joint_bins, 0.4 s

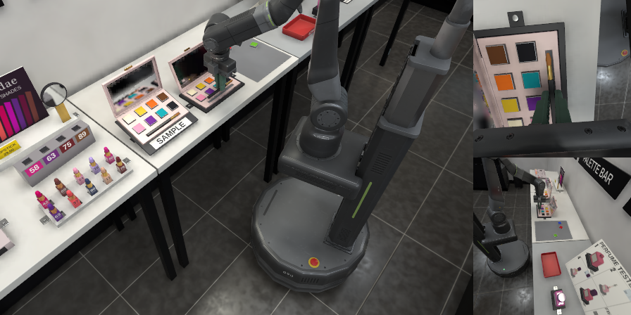R joints -15 20 101 0 60 119, 447 39 905, 0 1 -100, -97 24 1, 8. Torso joints 353. Camera -49 921 1708, 28 -58 -77, -89 -45 1

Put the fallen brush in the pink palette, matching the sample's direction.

128 129 130 128 125 128 19 128
